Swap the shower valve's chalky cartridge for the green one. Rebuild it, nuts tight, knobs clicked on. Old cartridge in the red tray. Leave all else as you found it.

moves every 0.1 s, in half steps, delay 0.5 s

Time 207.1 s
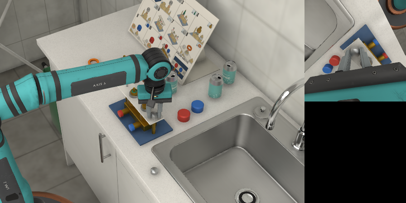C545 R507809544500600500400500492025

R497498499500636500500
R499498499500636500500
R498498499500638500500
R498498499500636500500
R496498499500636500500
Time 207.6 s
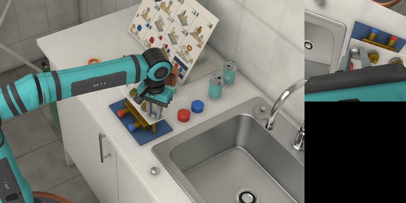C545 R507809544500600500421500562025

R496498500500636500500
R496498501500638500500
R496498502500636500500
R497498502500636500500
R497498503500636500500
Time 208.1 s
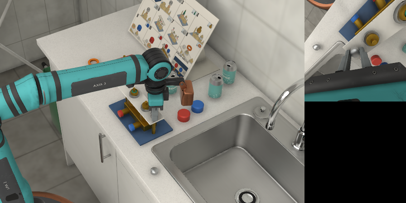C545 R507809544500600500514500599025

R499498502500636500500
R499498502500636500500
R500498502500636500500
R498498502500638500500
R499498503500630500500
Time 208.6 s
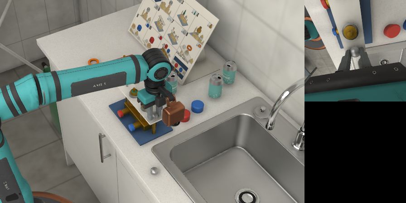C545 R507809543500600500593500537025

R499498503500590500500
R500498503500544500510
R500498503500510500508
hold
hold
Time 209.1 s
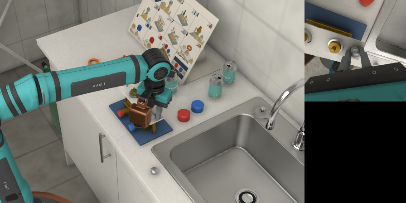C545 R507809543500600500578500438025

hold
hold
R498498499500454500500
R498498499500408500500
R498498499500370500500
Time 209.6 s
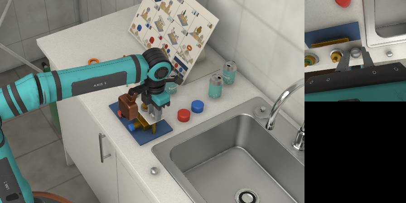C545 R507809544500600500557500418033

R499498499501364499500
R497498499502364499500
R497498499500364500500
R498498498500364498500
R498498500500362498500
R498496499501364498500
